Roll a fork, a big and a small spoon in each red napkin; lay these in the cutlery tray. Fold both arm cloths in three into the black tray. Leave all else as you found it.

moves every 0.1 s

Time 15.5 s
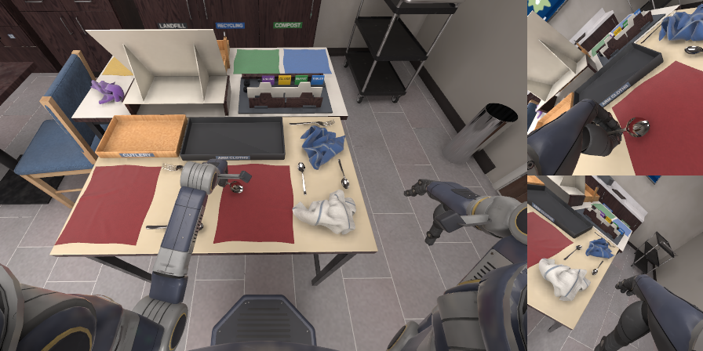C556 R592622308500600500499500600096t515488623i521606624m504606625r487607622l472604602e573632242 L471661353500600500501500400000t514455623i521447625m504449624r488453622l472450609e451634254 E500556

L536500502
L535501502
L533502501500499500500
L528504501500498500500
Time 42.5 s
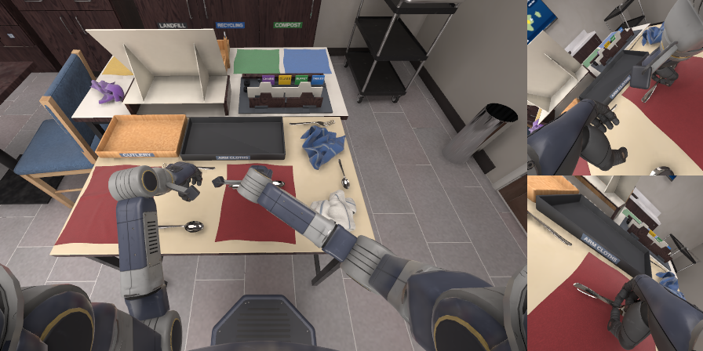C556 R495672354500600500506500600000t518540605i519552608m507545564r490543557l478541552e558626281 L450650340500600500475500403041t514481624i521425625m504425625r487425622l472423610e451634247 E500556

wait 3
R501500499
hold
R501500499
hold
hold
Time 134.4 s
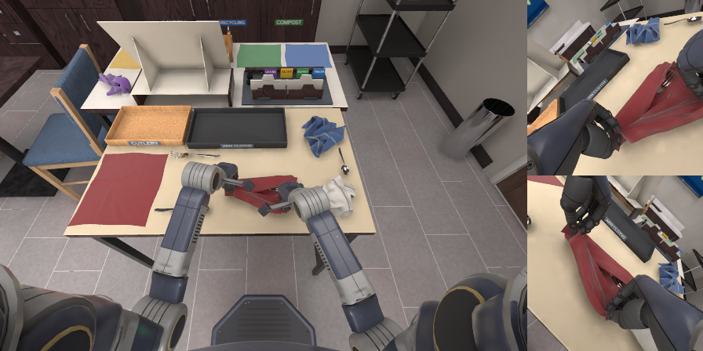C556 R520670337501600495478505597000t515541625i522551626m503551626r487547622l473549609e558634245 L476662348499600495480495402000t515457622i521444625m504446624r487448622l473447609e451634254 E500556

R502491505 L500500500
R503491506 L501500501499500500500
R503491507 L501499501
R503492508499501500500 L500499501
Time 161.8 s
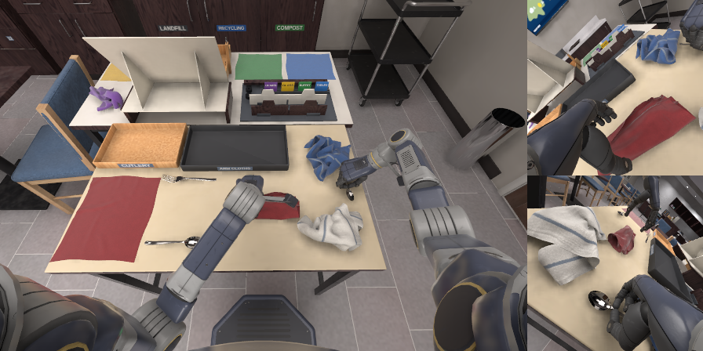C556 R576677359500600500400500491000t518537605i519552608m507544567r490540559l478541554e588609293 L497658336500600500497500400075t515498625i521409625m504408626r487408621l472408608e450634251 E500556

R499497498 L502502499500499500500
R499494498 L504503499
R499492499500500499500t500503499m500501499r500501499 L506504499
R499490499500501499500 L506505498500499500500
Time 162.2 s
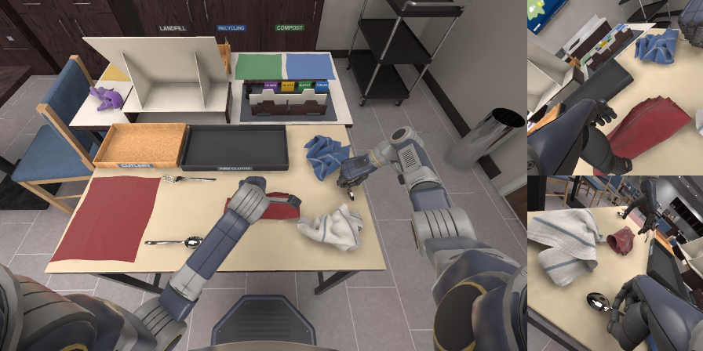C556 R576675359501600500400501491000t518537606i520551607m507544565r490541558l478541553e589609292 L499660335500600500498500400075t515498625i521409625m504408626r487408621l472408608e450634252 E500556

R499489498 L506506498
R498487497499504500500 L506507499500499499500
R498485496499508500500 L505508499500499499500
R497482494500512500500 L503509498500499500500
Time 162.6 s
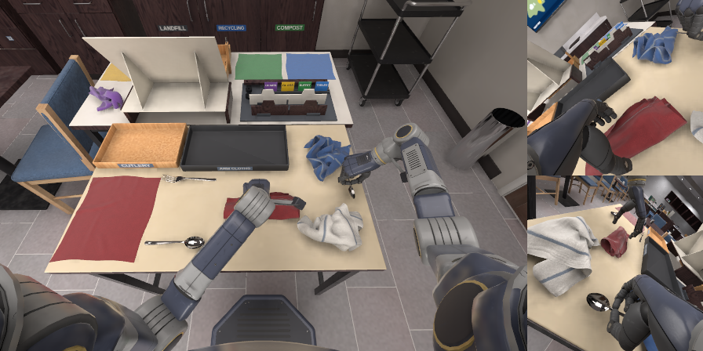C556 R576670358501600500400501498000t518538606i520551607m507545564r490542558l478541553e590611288 L502663335500600500500500400075t515498625i521409625m504408626r487408621l472408608e451634252 E500556

R496480492500515500500 L502510498500499500500
R496479491500516500500e502513477 L502510498
R495480491500517500500e500512478 L501509499500499500500
R494485491500517500500 L501508499
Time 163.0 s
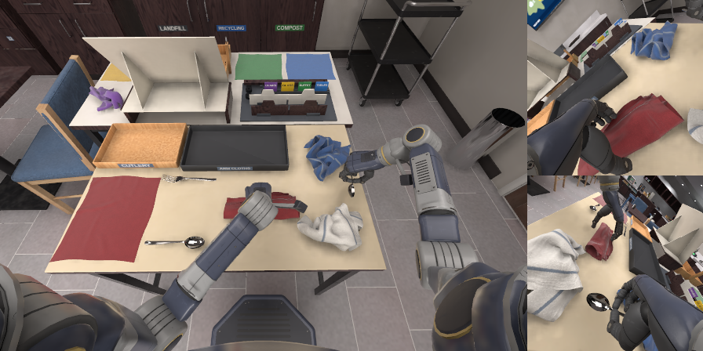C556 R574661355501600500403501525000t518538606i520551607m507545564r490542558l478541553e590618278 L503668335500600499502499400075t515498625i521409625m504408626r487408621l472408608e450634252 E500556

R494490490500517500500 L500506499
R493493489500518500500 L499504499
R493494489500518500500 L499503499
R492495489500517500500 L499503499
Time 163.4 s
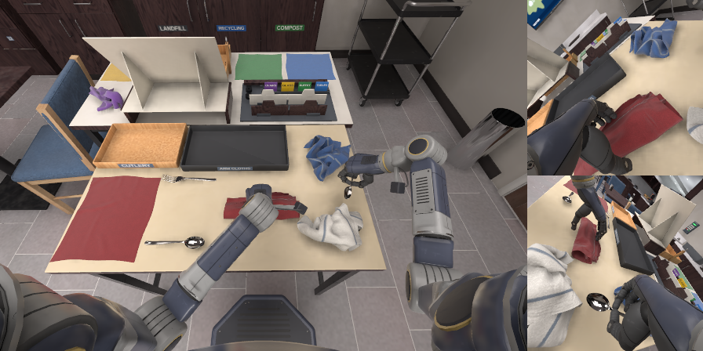C556 R572658351501600500412501547000t518538606i520551607m507545564r490542558l478541553e585624269 L503670335500600499502499400075t515498625i521409625m504408626r487408621l472408608e450634252 E500556

R492496489500517500500 L499503499
R493496488500518500500 L499503499
R493495488500518500500 L499503499
R493495489500517500500 L499503500
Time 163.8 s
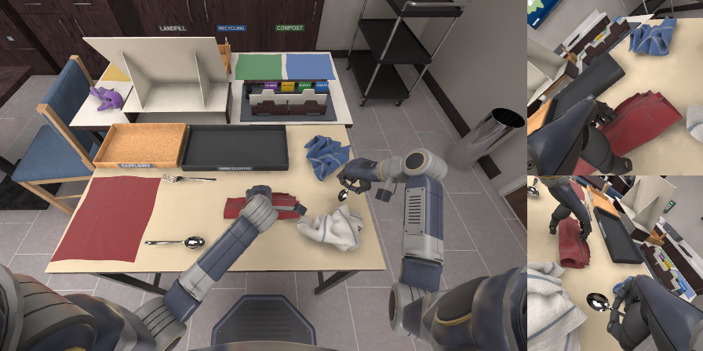C556 R569657346500600500427500569000t518538606i520551607m507545564r490542558l478541553e577630260 L503672335500600499502499400075t515498625i521409625m504408626r487408621l472408608e450634252 E500556

R493495489500517499500 L499502500
R493495489500518499500 L500502499
R493496488500518500500 L500503499
R493496489500517500500 L499503499
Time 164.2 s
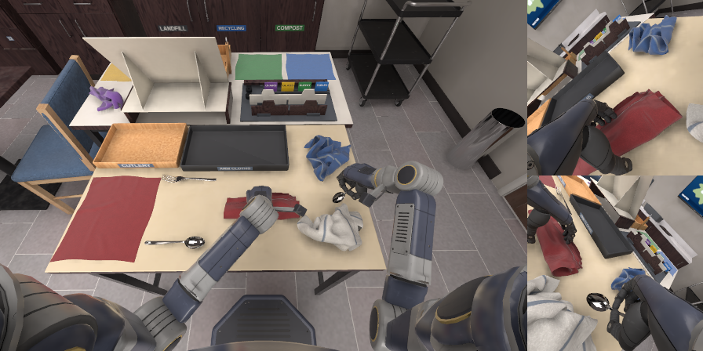C556 R566655341500600500451500587000t518538606i520551607m507545564r490542558l478541553e567633252 L503673335500600499501499400075t515498625i521409625m504408626r487408621l472408608e450634252 E500556

R494495490500515500500 L499503499
R495497492500511500500
R496498495500507500500 L500501499
hold
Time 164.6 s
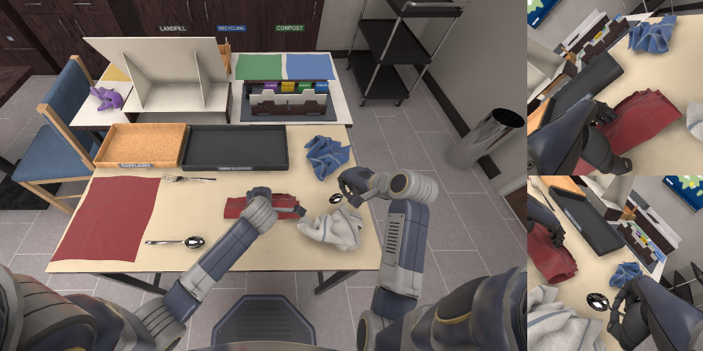C556 R565654339500600500464500593000t518537606i520551607m507545564r490542558l478541553e560634248 L503674335500600499502499400075t515498625i521409625m504408626r487408621l472408608e450634252 E500556

Rt501504499i500498500r499501499l500500499
hold
hold
Rt501505498i500497499 Lt500497500i500504500m500504500r500505500l500504501
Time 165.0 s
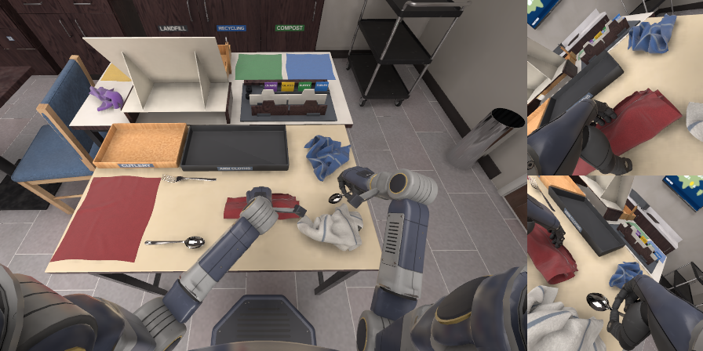C556 R564654339500600500465500593000t518538607i519551608m507545564r490542557l478541552e560634248 L503674335500600499502499400074t515498625i521409625m504409626r487408621l473408608e450634251 E500556

Li500505500m500505500
Lt500497500m500505500r500505500
Lt500497500i500503500
Lt500497500
Lt500497500i500502500m500501500r500506500l499502499
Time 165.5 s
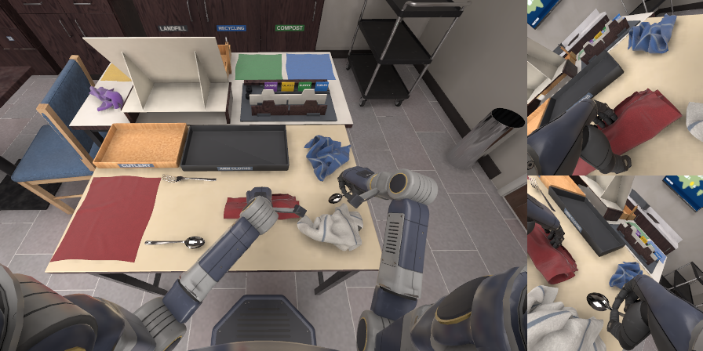C556 R564654339500600500464500593000t518538607i519551608m507545564r490542557l478541552e560634248 L503674335500600499502499400065t515494625i521414625m504414626r487414621l473415610e450634251 E500556

Li500501500r501500500l499497499
Lt500496500i500503500m500502500r500505500l499503499
Lt500498500i500503500m500504500r500502500l500500499
Lt500496500i500504500m500505500l500502499
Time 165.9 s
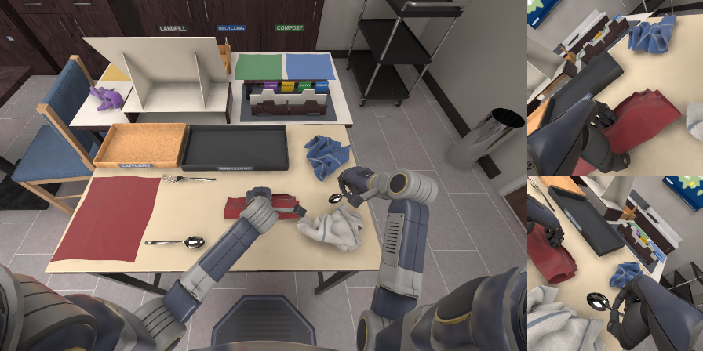C556 R564654339500600500464500593000t518538607i519551608m507545564r490542557l478541552e560634248 L503674335500600499502499400059t515490625i521417625m504416626r487419621l472417610e450634251 E500556

Lt500498500i500501500m500501500r500503500l500503500
Lt500491499i500504499m500502499r500504500l500504500
Lt500499500i500501500r500502500l500502500
Lt500493500i500505500m500504500r500504500l500504500
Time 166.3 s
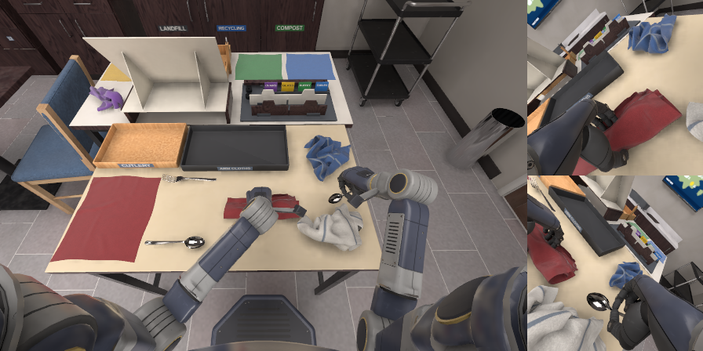C556 R564654339500600500464500593000t518538607i519551608m507545564r490542557l478541552e560634248 L503674335500600499502499400050t515485624i521420625m504419625r487422621l472420609e450634251 E500556

Lt501488499i500508500m500506500r500505500l500504500
Lt501484497i500510499m500507499r500505500l500504500
Lt501485497i500510499m500507499r500506500l500505500
Lt501489497i500509498m500507499r500506500l500506500
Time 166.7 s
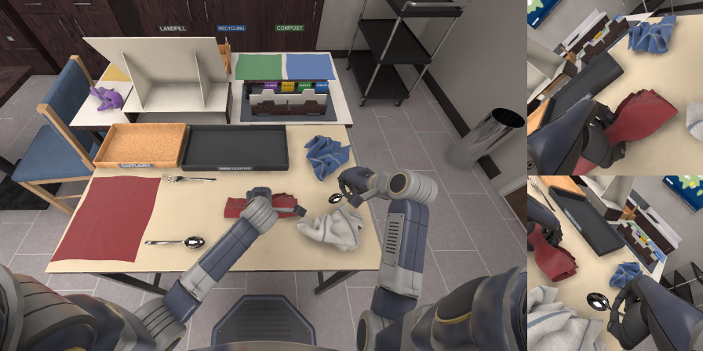C556 R564654339500600500464500593000t518538607i519551608m507545564r490542557l478541552e560634248 L503674335500600499502499400028t516471622i521430625m504427624r487427622l472426609e450634251 E500556

Lt500491498i500507499m500506500r500506500l500506500
Lt500493499i500506499m500505500r500505500l500505500
Lt500493499i500506499m500504500r500504500l500504500
Lt500493499i500507499m500504500r500504500l500504500
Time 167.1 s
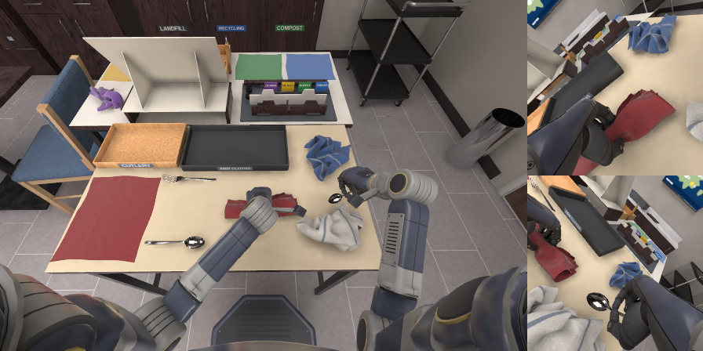C556 R564654339500600500464500593000t518538607i519551608m507545564r490542557l478541552e560634248 L503674335500600499502499400016t516466622i521435624m504434624r487434622l472433609e450634251 E500556

Lt501493498i499507499m500504500r500504500l500504500
Lt501493498i499507499m500504500r500504500l500504500
Lt501493498r500504500
Li500506499m500503500r500503500l500503500
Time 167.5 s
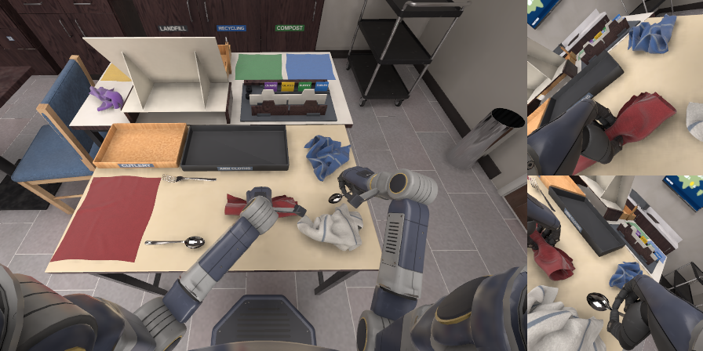C556 R564654339500600500464500593000t518538607i519551608m507545564r490542557l478541552e560634248 L503674335500600499502499400007t516462621i520439624m504439624r487439622l472437609e450634251 E500556

Lt500493499i500506499r500503500l501503500
Lt500493498m500503499r500503500
Lt501492497i500507498m500503499r500503500l500503500
Lt501492497m500503499r500503500
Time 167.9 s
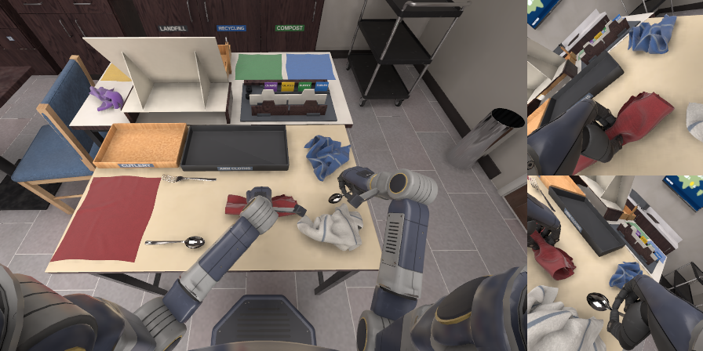C556 R564654339500600500464500593000t518538607i519551608m507545564r490542557l478541552e560634248 L503674335500600500502500400006t516461622i521440624m504441624r487442622l473440609e450634252 E500556

Li500507498l500502500
hold
Lt501491497
Li500507498m500503499l500501500
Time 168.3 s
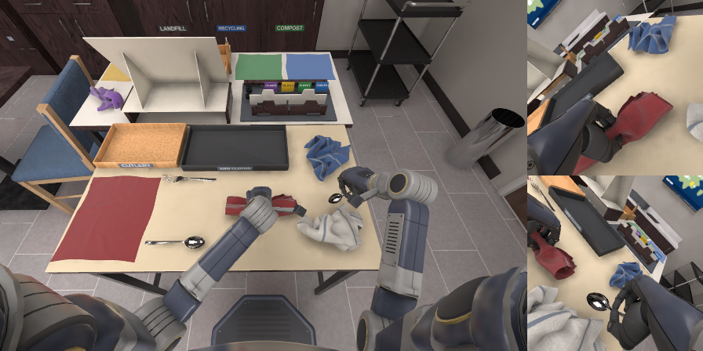C556 R564654339500600500464500593000t518538607i519551608m507545564r490542557l478541552e560634248 L503674335500600500502499400005t516461622i521441624m504441624r487443622l472442609e450634252 E500556

Lr500502499
hold
Li499507498
Rt501505497 L499500499t500490497l500501500
